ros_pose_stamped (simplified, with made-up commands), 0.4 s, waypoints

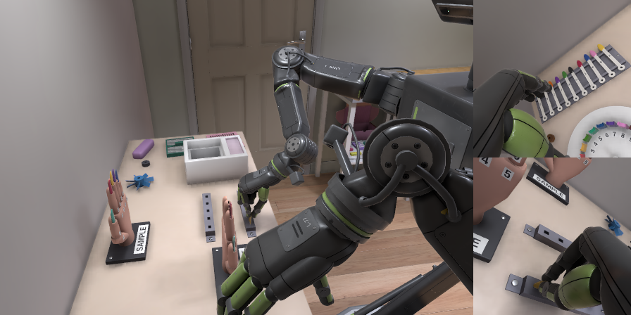R 453 -156 52, 13 0 -99, 98 -16 12, 0, tips 15 38 125, 18 50 125, 6 44 69, -10 40 62, -21 39 55. L 495 298 270, 0 0 -100, -100 0 0, 96, tips 15 12 123, 21 -106 124, 4 -106 125, -13 -107 122, -28 -104 102. Base. Camera 569 554 609, -10 -87 -47, -99 13 -3
right_pose: {position: {x: 0.4532, y: -0.1557, z: 0.0516}, orientation: {x: 0.761, y: 0.646, z: 0.048, w: 0.041}}
right_gripper: {position: 0.0000}
right_thumb: {thumb_x: 0.0153, thumb_y: 0.0375, thumb_z: 0.1248}
right_index: {index_x: 0.0175, index_y: 0.0498, index_z: 0.1251}
right_middle: {middle_x: 0.0062, middle_y: 0.0436, middle_z: 0.0691}
right_ring: {ring_x: -0.0097, ring_y: 0.0399, ring_z: 0.0617}
right_little: {little_x: -0.0206, little_y: 0.0392, little_z: 0.0555}
left_pose: {position: {x: 0.4948, y: 0.2977, z: 0.2703}, orientation: {x: 0.707, y: -0.707, z: 0.000, w: 0.001}}
left_gripper: {position: 0.0960}
left_thumb: {thumb_x: 0.0150, thumb_y: 0.0120, thumb_z: 0.1231}
left_index: {index_x: 0.0211, index_y: -0.1056, index_z: 0.1242}
left_middle: {middle_x: 0.0040, middle_y: -0.1062, middle_z: 0.1253}
left_ring: {ring_x: -0.0126, ring_y: -0.1069, ring_z: 0.1215}
left_little: {little_x: -0.0282, little_y: -0.1044, little_z: 0.1022}
base: {forward: 0.0000, left: 0.0000, turn_left: 0.000}

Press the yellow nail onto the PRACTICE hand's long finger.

right_pose: {position: {x: 0.4674, y: -0.1483, z: 0.1191}, orientation: {x: 0.761, y: 0.646, z: 0.048, w: 0.041}}
right_thumb: {thumb_x: 0.0169, thumb_y: 0.0516, thumb_z: 0.1199}
right_index: {index_x: 0.0185, index_y: 0.0429, index_z: 0.1216}
right_middle: {middle_x: 0.0062, middle_y: 0.0436, middle_z: 0.0657}
right_ring: {ring_x: -0.0097, ring_y: 0.0398, ring_z: 0.0584}
right_little: {little_x: -0.0207, little_y: 0.0392, little_z: 0.0532}
left_pose: {position: {x: 0.4946, y: 0.2978, z: 0.2704}, orientation: {x: 0.707, y: -0.707, z: 0.000, w: 0.001}}
